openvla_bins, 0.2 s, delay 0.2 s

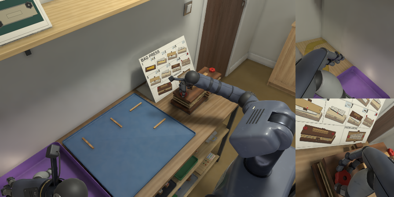R 210 -34 1365, -1 73 68, 5 -68 73, 26, tips 17 23 124, 30 60 124, 3 68 125, -10 43 56, -22 41 51. L -330 221 659, -31 0 95, 93 -20 31, 96, tips 15 12 123, 21 -106 124, 4 -106 125, -13 -107 122, -28 -104 102. Camera 1029, -1 -73 -68

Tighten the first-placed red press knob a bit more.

127 128 128 128 128 128 31 127 123 131 129 131 129 128 130 130 128 128 128 128 128 128 128 128 128 128 128 128 255 128 128 128 128 128 128 128 128 128 128 128 128 128 128 128
